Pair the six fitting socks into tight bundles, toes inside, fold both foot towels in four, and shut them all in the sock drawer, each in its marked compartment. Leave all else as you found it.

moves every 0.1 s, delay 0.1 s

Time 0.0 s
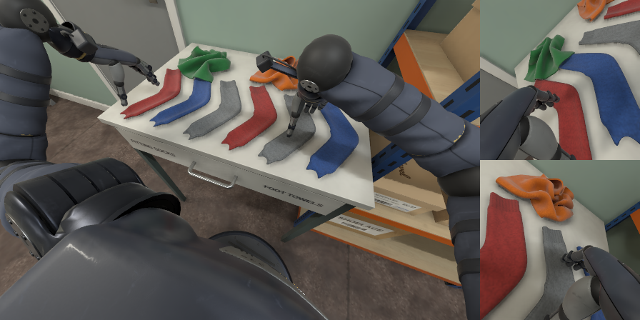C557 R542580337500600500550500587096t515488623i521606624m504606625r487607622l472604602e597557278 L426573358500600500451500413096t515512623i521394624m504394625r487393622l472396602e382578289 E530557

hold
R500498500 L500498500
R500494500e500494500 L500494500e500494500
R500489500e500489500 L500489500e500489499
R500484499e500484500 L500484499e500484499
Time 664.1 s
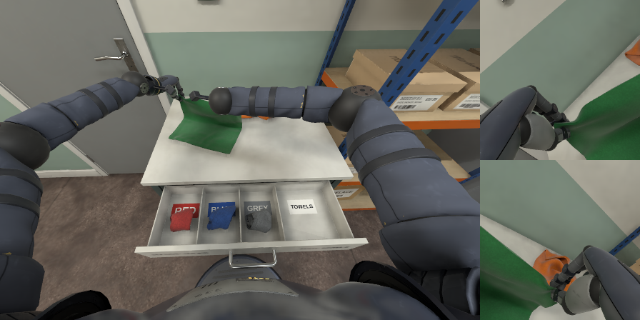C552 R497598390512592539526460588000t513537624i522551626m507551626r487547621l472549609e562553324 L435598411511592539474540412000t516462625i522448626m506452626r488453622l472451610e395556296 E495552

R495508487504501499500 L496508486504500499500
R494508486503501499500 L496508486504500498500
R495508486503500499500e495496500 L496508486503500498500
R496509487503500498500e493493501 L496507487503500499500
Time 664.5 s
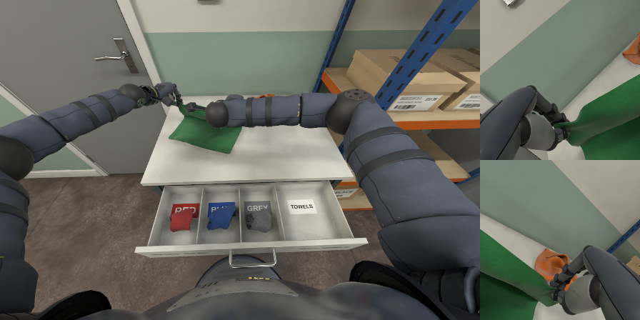C552 R495601384513589543526455585000t513537624i522551626m507551626r487547621l472549609e560553324 L434602405513589544475546415000t516462625i522448626m506452626r488453622l472451610e389559290 E495552

R495508487503500499500e492495501 L496508487503500500500
R495509487503500499500e491493500 L495509487503500499500
R496508488503500499500 L496509487503500499500
R496508488502500499500 L496509487502500499500
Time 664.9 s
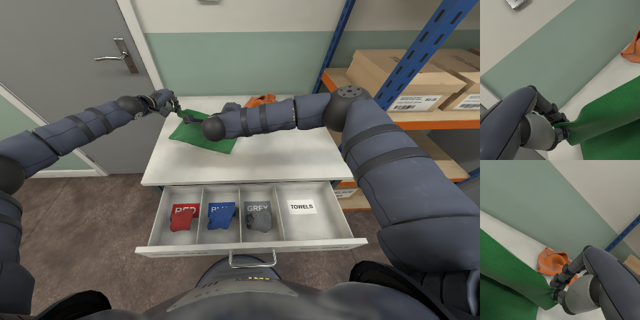C552 R493605379514587548525450583000t513537624i522551626m507551626r487547621l472549609e556551324 L432605400514587548475550417000t516462625i522448626m506452626r488453622l472451610e384565284 E495552

R496509487502500499500e491500500 L496509488502501499500
R496510488503500499500e488496500 L497509488503501499500
R496509489503500499500e489499500 L496509488503500499500
R496509489e493504500 L496510489
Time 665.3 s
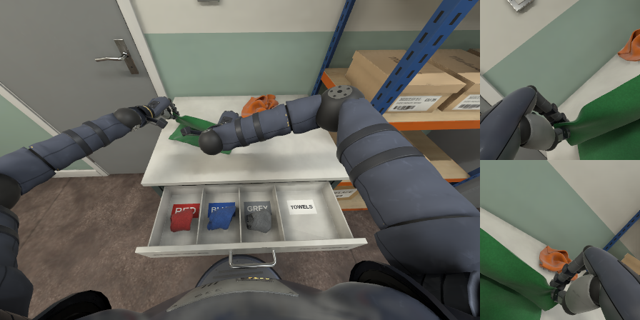C552 R492610374516584552524446581000t513537624i522551626m507551626r487547621l472549609e552552324 L430610394515585551476553419000t516462625i522448626m506452626r488453622l472451610e381572279 E495552

R497509489501500500500e493505500 L496510490501500500500
R497509490e492502500 L498508491502500500500
R497508490501500499500e491500500 L497508490
R497508491501500499500e490499499 L496508490
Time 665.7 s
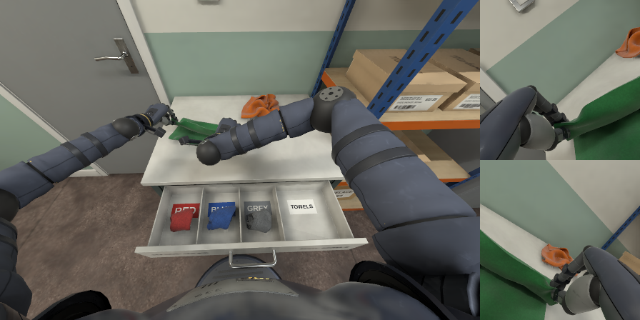C552 R490613369516583553524445580000t513537624i522551626m507551626r487547621l472549609e549552323 L429613390516583553476555420000t516462625i522448626m506452626r488453622l472451610e379576274 E495552

R497508491e490499499 L497509491501500499500
R497508492501500500500 L498508492
R498508493 L497508492501500500500
R498508493501500500500 L498507493
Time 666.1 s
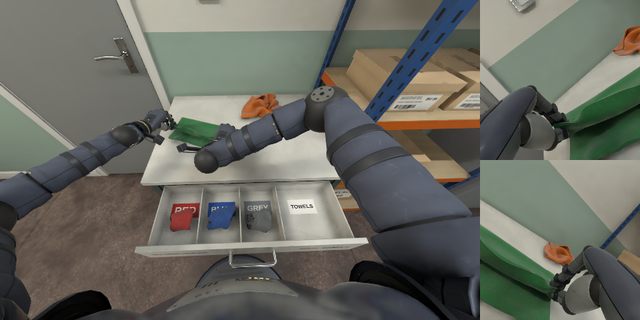C552 R489616366516582554524443579000t513537624i522551626m507551626r487547621l472549609e545553323 L427616386516583554477556421000t516462625i522448626m506452626r488453622l472451610e378579270 E495552

R498507493 L499507494501500500500
R499504496 L499504496
hold
R500500500 L500500500
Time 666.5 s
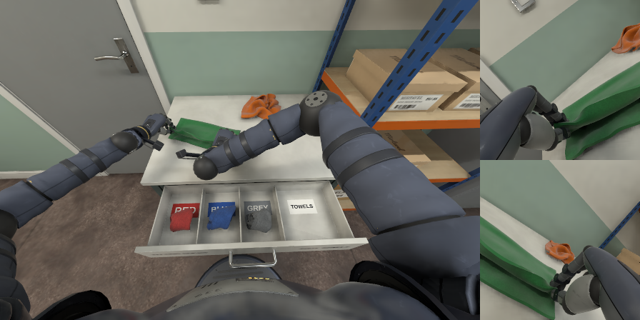C552 R488619364516582555524443578000t513537624i522551626m507551626r487547621l472549609e544554323 L427619384516582555477557421000t516462625i522448626m506452626r488454622l472451610e378581268 E495552

hold
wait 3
R501500500 L500501500
R501501501500500499500
R501501502 L500502499
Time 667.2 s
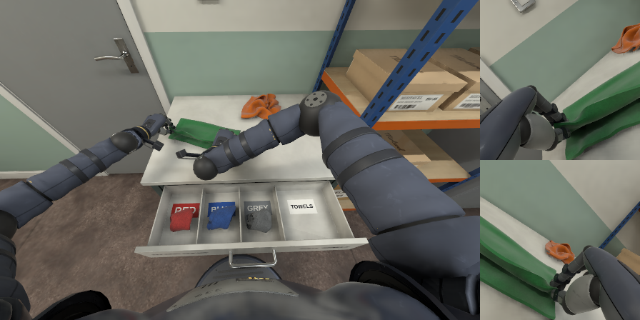C552 R488619364516582555524443579000t513537624i522551626m507551626r487547621l472549609e544554323 L426619384516582555476557421000t516462625i522448626m506452626r488454622l472451610e378581268 E495552

R501501502
R501501501
hold
hold
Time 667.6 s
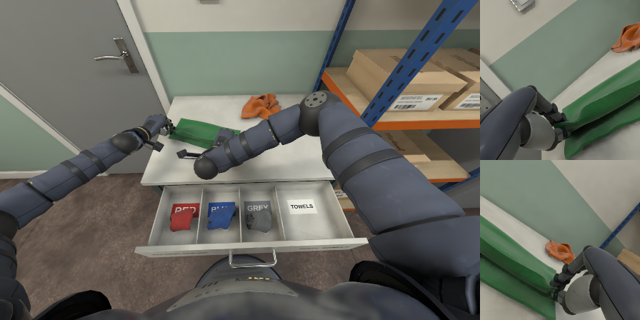C552 R489619365517582555523443579000t513537624i522551626m507551626r487547621l472549609e544554323 L426619384516582555476557421000t516462625i522448626m506452626r488453622l472451610e378582268 E495552

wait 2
Rt505528487i497483492m497492495r500503501l499503501 Lt503469485i498517492m498506495r500496500l499497500
Rt503510496i499499498m498503498r500508500l501507501 Lt501490495i499500499m498494499r499486502l499488501
Rt502493500i499508499m498514499r500518500l500519501 Lt500508499i501488499m499484500r499483501l499480501
Rt503488501i499516501m499514500r500513500l500515500 Lt501513500i503486500r500483501l500486500
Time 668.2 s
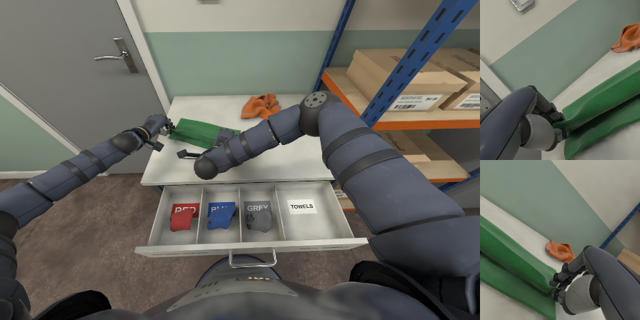C552 R489619365517582555523443579001t512538623i522553626m505556625r487553622l472555610e544554323 L426619384516582555476557421000t515461624i519445626m504448625r487444623l471443610e378582268 E495552

Rt503486502i499517500m499512500r501509500l501508499 Lt500516501i502486499m500486500r501490499l501495499
Rt500493501i499510500m500504500r501505500l501505499 Lt500508501i500494500m500493500r501496499l501497499
Rt500499500i499502499r500504500 Lt500502500i500499500m500497500l501497499
Lt500499500i499501500r500500499
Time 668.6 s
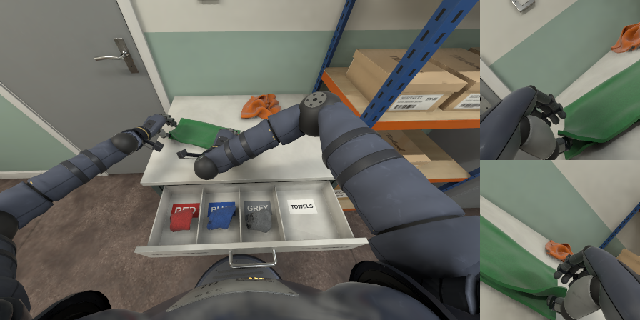C552 R489619364517582555523443579028t515525625i521569625m504568625r488566622l473569609e544554323 L426619384516582555476557421029t515475625i521431625m504432625r488432622l472432610e378582268 E495552

L500500500500500499500
R500499499 L500500499i500501500
hold
L500499499
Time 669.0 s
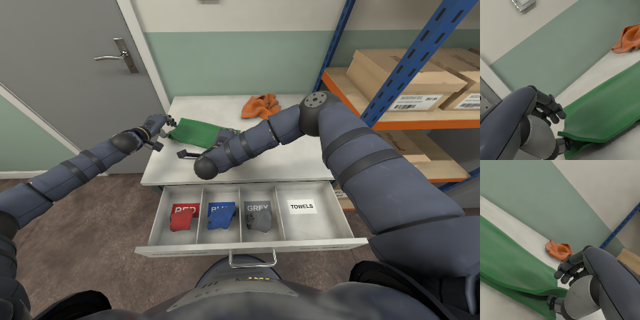C552 R489619364517582555523443579027t515526624i521568625m504568625r487568622l473570609e544554323 L426619384517582555477557421027t515474625i521432626m504432625r488432621l473430609e378582268 E495552

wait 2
R500500499 L500499499
hold
R500499499
hold
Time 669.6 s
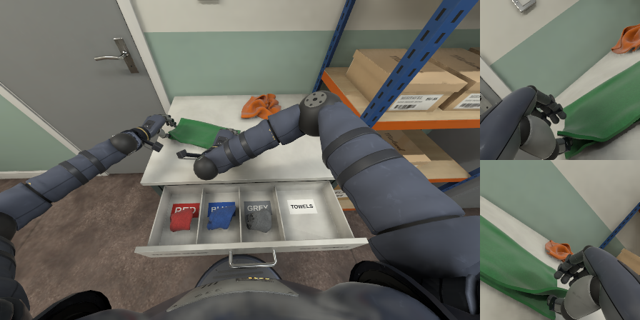C552 R488619364517582555523443578027t515526624i521568625m504568625r487568622l473570609e544554323 L426619384517582555477557421027t515474625i521433626m504432625r488432621l473430609e377582267 E495552

R500500500501500501500
R500500500
hold
hold
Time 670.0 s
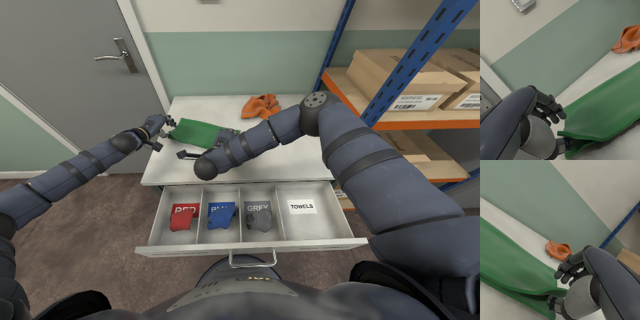C552 R488619364516582555524442578027t515526624i521568625m504568625r487568622l473570609e544554323 L426619383517582555477557421027t515474625i521433626m504432625r488432621l473430609e377582267 E495552

R499499495 L499498495
R497498490499499500500 L497497491
R496496488 L496496488501501500500
R496495488 L496496488
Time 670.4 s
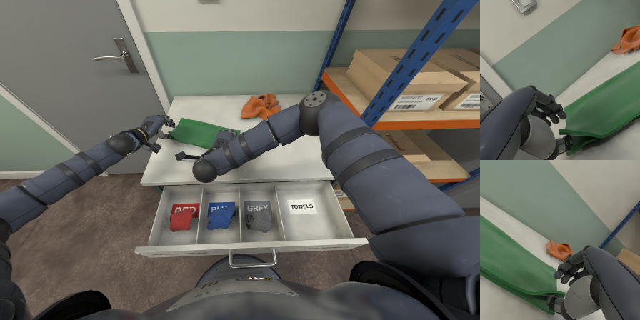C552 R487618361516582555523443579027t515526624i521568625m504568625r487568622l473570609e544554323 L425618380517582555477558422027t515474625i521433626m504432625r488432621l473430609e376581264 E495552

R496495487e500504500 L497495488500500501500
R496494487e502509500 L496494489
R496492488e501506500 L496493489
R496490489e496501499 L497491490
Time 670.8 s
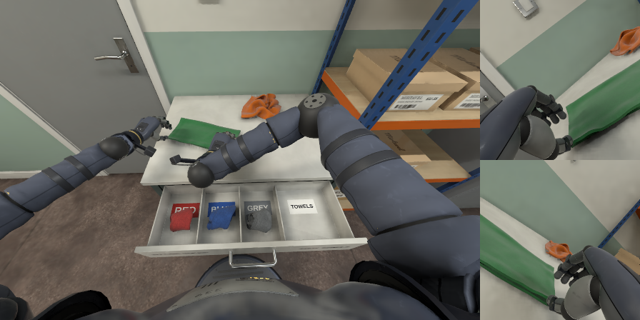C552 R486615355516582555523443579027t515526624i521568625m504568625r487568622l473570609e543556323 L423615375516582555476558422027t515474625i521433626m504432625r488432621l473430609e373579260 E495552

R496490489e496500499 L497490490
R497490490e500500500 L497489491
R498491492e500502500 L498490493
R498491494e500502500 L498490495
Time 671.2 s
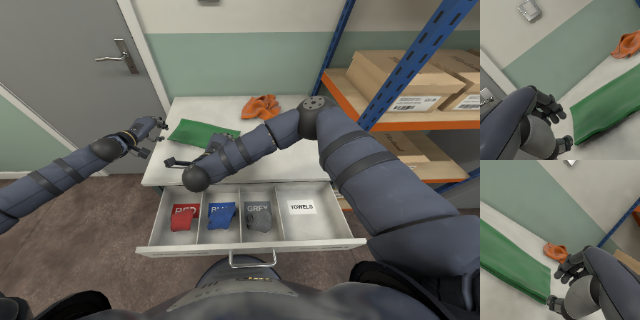C552 R484611351516582555523443579027t515526624i521568625m504568625r487568622l473570609e543557323 L422611371516582555476558422027t515474625i521433626m504432625r488432621l473430609e371576256 E495552

R499494496 L499494497
hold
hold
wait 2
R499492504497498500500t500496500i500504500m500504500r500504500l500504500e503486501
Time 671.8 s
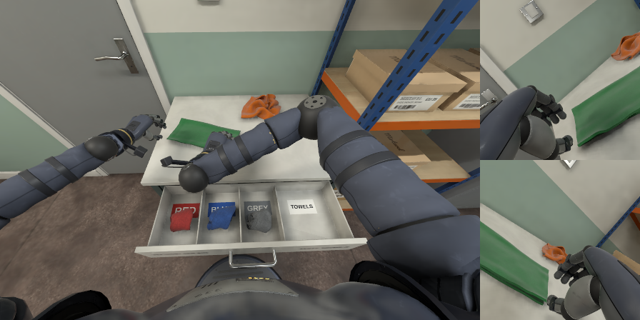C552 R484610350516582555523443579027t515526624i521568625m504568625r487568622l473570609e543556322 L422610371516582555476558422027t515474625i521433626m504432625r488432621l473430609e370575256 E495552

R498484508494495500500t500487500i500512500m500512500r500511500l500512500e507472501
R498480511493493501500t500480500i500520500m500520500r501515501l500520499e513465501
R499479512492492502500t500478500i500521500m500521500r500520500l500520497e517467500
R498477512492492502500m500514500r500516500e519471499
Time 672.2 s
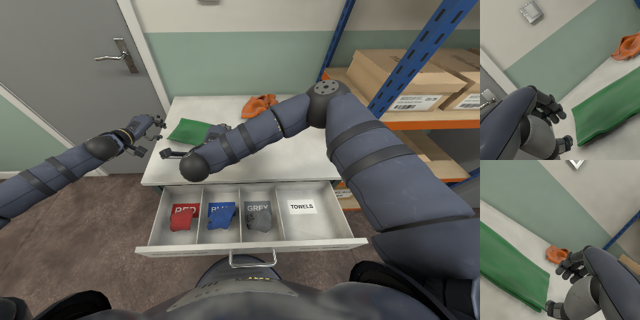C552 R483603353511587549517450585059t515510625i521584625m504584625r488581622l473588609e548543323 L422610371516582555476558422027t515474625i521433626m504432625r488432621l473430609e370575256 E495552

R498478511492492502500r500510499
R498480511493492501500m500502500
R498482510494494501500
R499490505496497501500
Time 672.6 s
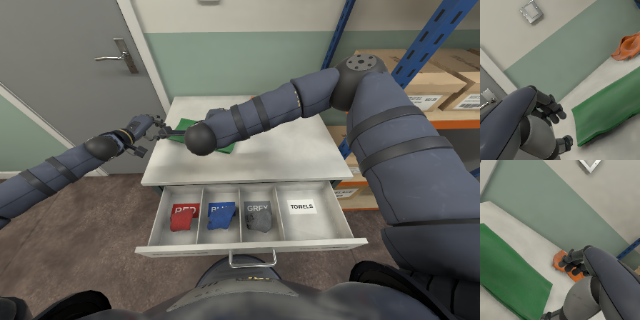C552 R482595358504592539507460592079t515499625i521594625m504594625r488595622l473595607e555536322 L422610371516582555476558422027t515474625i521433626m504432625r488432621l473430609e370575256 E495552

R500496502
hold
hold
hold
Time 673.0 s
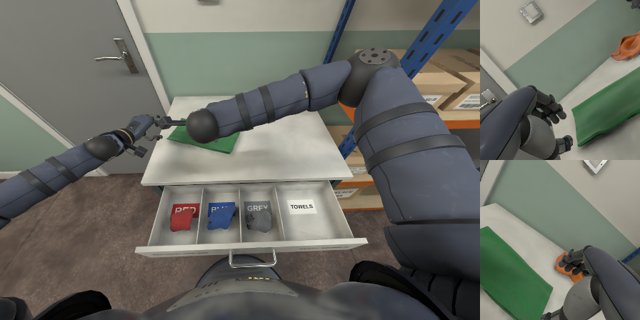C552 R481593359503593537506463593080t515499625i521594625m504594625r488595622l473595607e556535322 L422610371516582555476558422027t515474625i521433626m504432625r488432621l473430609e370575256 E495552

hold
R501501500
R501502500
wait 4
R500501499499500501500
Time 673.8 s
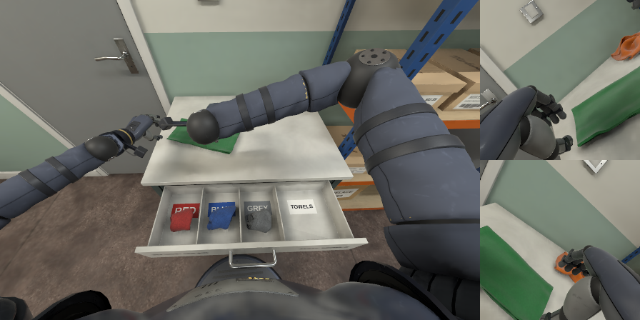C552 R482593359503593537506463593080t515499625i521594625m504594625r488595622l473595607e556536322 L422610371516582555476558422027t515474625i521433626m504432625r488432621l473430609e370575256 E495552

R499503498497500502500
R497506497495500502500
R496509496493501503500e499500500
R495511495491501505500
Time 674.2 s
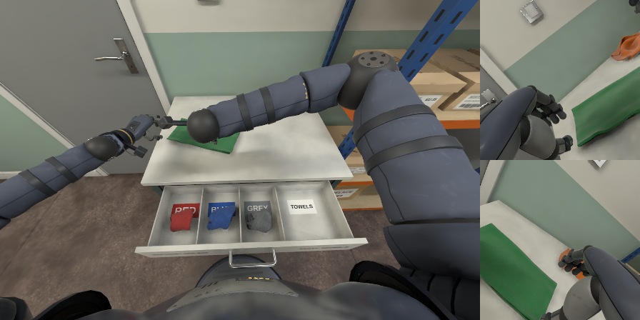C552 R480596357500595530508470595080t515499625i521594625m504594625r488595622l473595607e557537322 L422610371516582555476558422027t515474625i521433626m504432625r488432621l473430609e370575256 E495552

R494512493489501507500e501501500
R493514491487502508500e501501500
R491514489485503510500e503505501
R488515487483504511500e503506501
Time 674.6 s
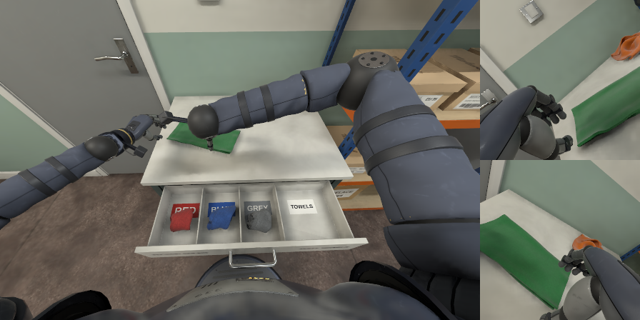C552 R477602353489599512514490599080t515499625i521594625m504594625r488595622l473595607e557538323 L422610371516582555476558422027t515474625i521433626m504432625r488432621l473430609e370575256 E495552

R485514485481504513500e502506501
R483512484480505515500e503506501
R481508483478507517500e503506501
R478505482477508518500e503507501
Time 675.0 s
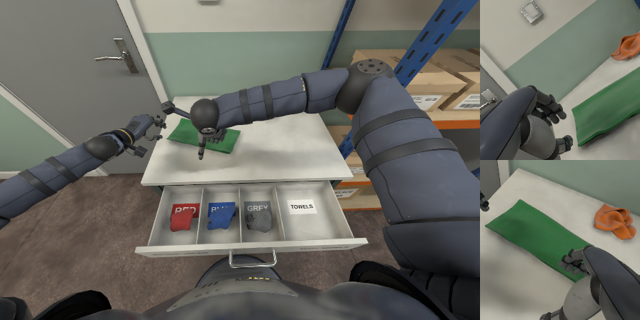C552 R468608345467593484520524595080t515499625i521594625m504594625r488595622l473595607e558541323 L422610371516582555476558422027t515474625i521433626m504432625r488432621l473430609e370575256 E495552

R475500482476510520500e503508501
R472494484475512522500e504509501
R471487488473513524500e504509501
R470481493472515525500e503510501
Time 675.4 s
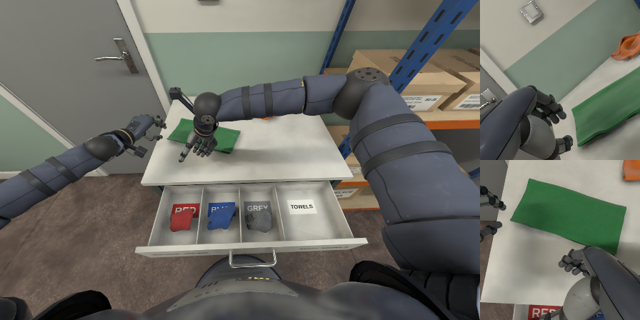C552 R455604337435566461520564574080t515499625i521594625m504594625r488595622l473595607e560545324 L422610371516582555476558422027t515474625i521433626m504432625r488432621l473430609e370575256 E495552

R471475499472518526500e503510501
R472469505471520526500e505508500
R475465513470521526500e505510500
R479463520470522525500e504509500
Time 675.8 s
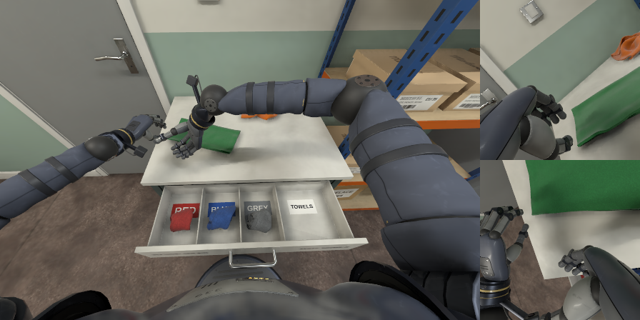C552 R441589339408517466505594534080t515499625i521594625m504594625r488595622l473596607e561548324 L422610371516582555476558422027t515474625i521433626m504432625r488432621l473430609e370575256 E495552

R484463526469523524500e502508500
R489466529468523523500e501509500
R493471531467522521500e501509501
R496476530466520518500e500506501
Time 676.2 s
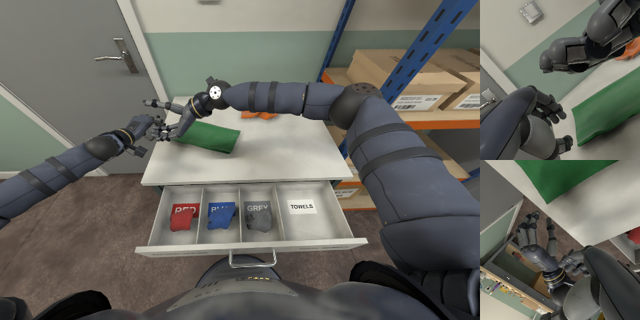C552 R435573353403476502476596489080t515499625i521594625m504594625r488595622l473596607e561552324 L422610371516582555476558422027t515474625i521433626m504432625r488432621l473430609e370575256 E495552

R498481528466519516500e499506500
R499486525465517514500e498505500
R499491521465514513500e495502501
R499495519465513513500e496502500
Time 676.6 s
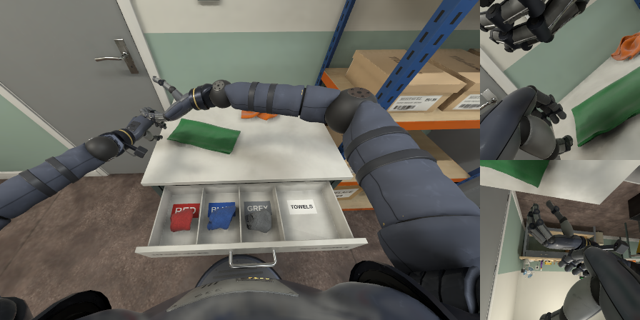C552 R435566366415468542449572452080t515499625i521594625m504594625r488595622l473596607e560553324 L422610371516582555476558422027t515474625i521433626m504432625r488432621l473430609e370575256 E495552

R499498517465512512500e494502501
R499500515465511511500e495503500
R499502514465511510500e495502500
R500504514465511510500e495502500
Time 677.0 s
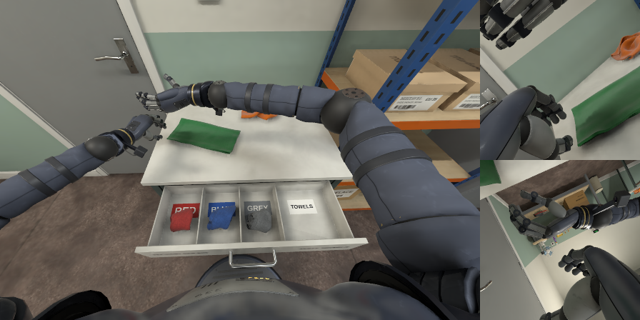C552 R435567374430486570430530435080t515499625i521594625m504594625r488595622l473596607e557554324 L422610371516582555476558422027t515474625i521433626m504432625r488432621l473430609e370575256 E495552

R500507514465511510500e495500500
R501508515466511509500
R503509517467513508500
R505512518467515507500
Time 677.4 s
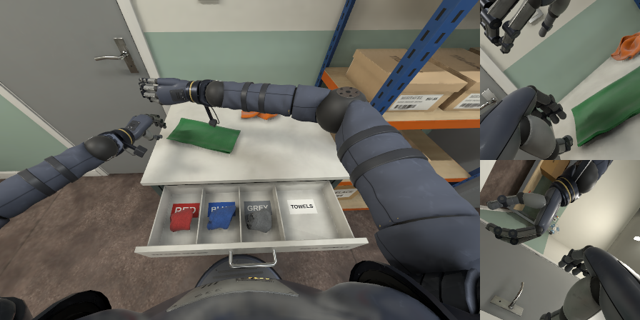C552 R436571381443518580418487445080t515499625i521594625m504594625r488595622l473596607e555553324 L422610371516582555476558422027t515474625i521433626m504432625r488432621l473430609e370574256 E495552

R507515520467517505500
R511517523467519502500e491498500
R515520523468520498500e491500499
R518521518471518496500e491503500
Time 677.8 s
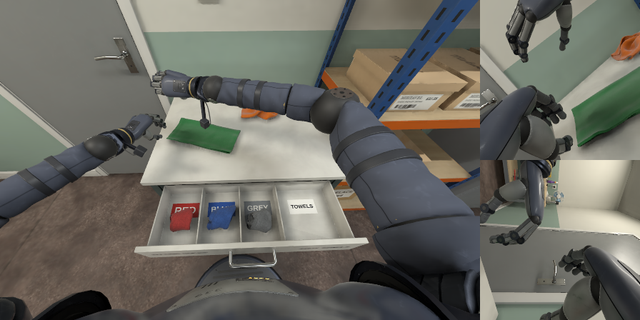C552 R441581391465556575408466483080t515499625i521594625m504594625r488595622l473596607e551554324 L422610371516582555476558422027t515474625i521433626m504432625r488432621l473430609e370575256 E495552

R520520513474516494500e493503499
R519519508477514493500e492502499
R518517503479512493500e493501499
R517516500480510494500e494500499
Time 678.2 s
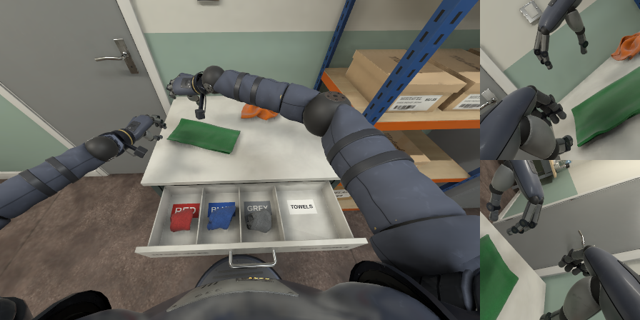C552 R451591394486583555404474514080t515499625i521594625m504594625r488595622l473596607e548555323 L422610371516582555476558422027t515474625i521433626m504432625r488432621l473430609e370575256 E495552

R516514497481508495500e494503499
R514512494481506496500
R512512491482504496500
R510511490484502497500
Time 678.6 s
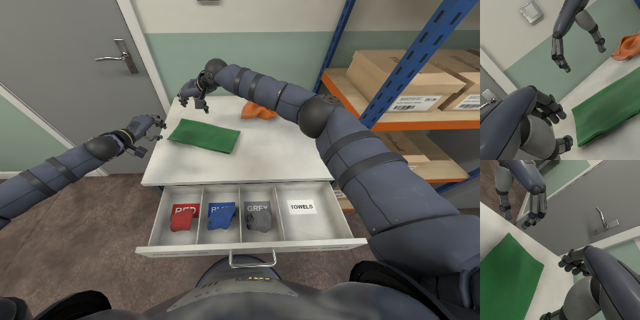C552 R457598390496595529405487529080t515499625i521594625m504594625r488595622l473596607e545557323 L422610371516582555476558422027t515474625i521433626m504432625r488432621l473430609e370575256 E495552

R508509489485501498500
R507508489486501499500
R506506490488501500500
R505504492491500500500
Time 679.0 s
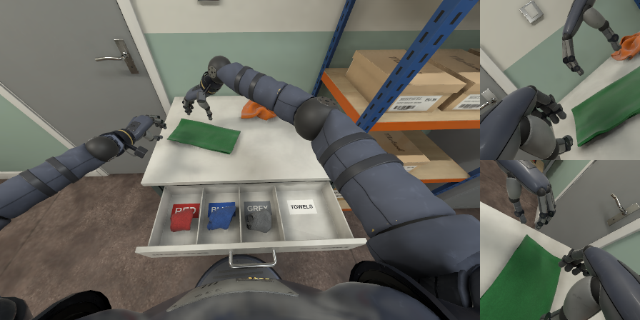C552 R460601385498600509405495532080t515499625i521594625m504594625r488595622l473596607e544558323 L422610371516582555476558422027t515474625i521433626m504432625r488432621l473430609e370575256 E495552

R503503494493499500500
R502502495495500500500
R501501497497500500500
hold
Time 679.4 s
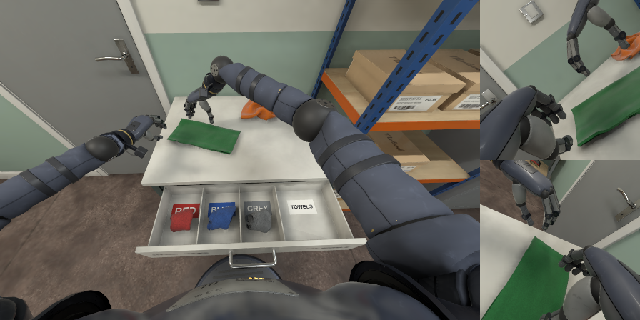C552 R461602383498600501405498532080t515499625i521594625m504594625r488595622l473596607e543559322 L422610371516582555476558422027t515474625i521433626m504432625r488432621l473430609e370575256 E495552

hold
hold
R499507500
R498513500500499500500e495504500
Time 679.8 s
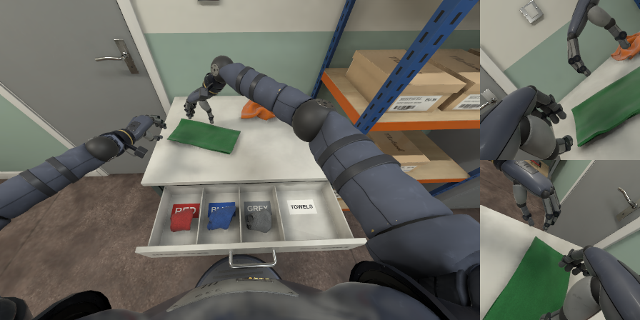C552 R461603383498600501405498532080t515499625i521594625m504594625r488595622l473596607e543559322 L422610371516582555476558422027t515474625i521433626m504432625r488432621l473430609e370575256 E495552

R497517500e494504499
R497518501500499500500
R498520500500498500500
R499521500500498500500
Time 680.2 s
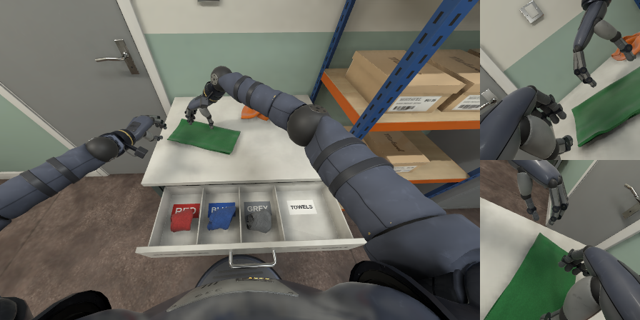C552 R460612383498600500405498530080t515499625i521594625m504594625r488595622l473596607e540563321 L422611371516582555476558422027t515474625i521433626m504432625r488432621l473430609e370575256 E495552

R499520500
R500520500
R501518500
R501515500
